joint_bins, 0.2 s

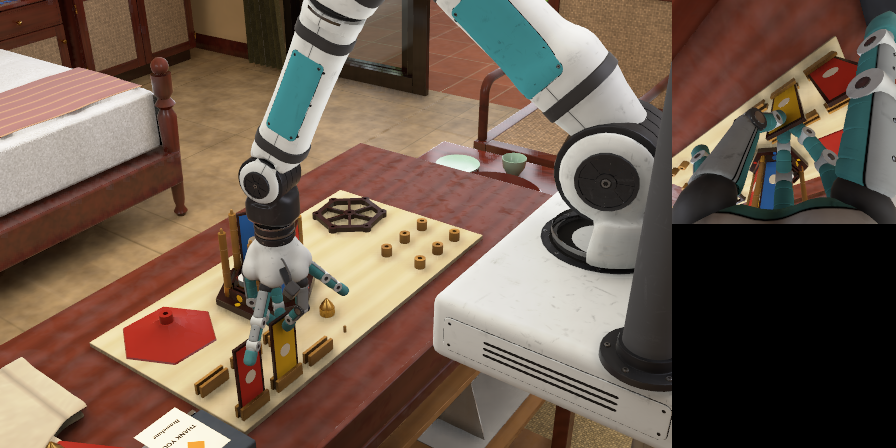R joints -12 39 116 0 25 12, 491 97 131, 0 0 -100, 100 0 0, 5, tips 0 -9 147, 109 -36 133, 7 9 147, -7 8 147, -108 -35 133. Torso joints 759. Base. Camera -240 844 875, 56 -68 -49, -78 -62 -4

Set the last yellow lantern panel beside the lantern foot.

128 124 129 128 131 128 0 128 128 128 128 128 128 128 128 128 128 128 128 128 128 128 128 128 128 128
